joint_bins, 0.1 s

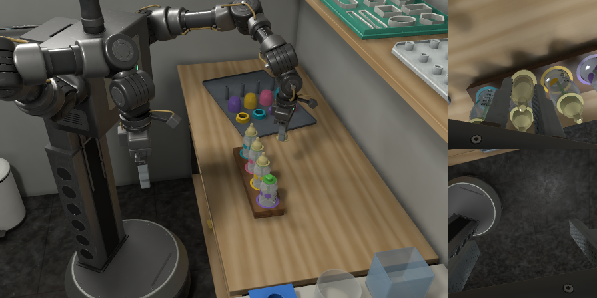R joints 155 48 -135 126 -74 37 -55, 394 -361 1180, 0 0 -100, 53 -85 0, 110. L joints 105 10 -118 70 -71 22 -31, 622 155 988, 0 0 -100, -1 -100 0, 25. Torso joints 761. Base. Camera 854 -1061 1855, -27 75 -61, 94 35 1

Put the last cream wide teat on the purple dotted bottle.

128 128 128 128 128 128 128 255 128 117 129 118 125 133 130 49 128 128 128 128
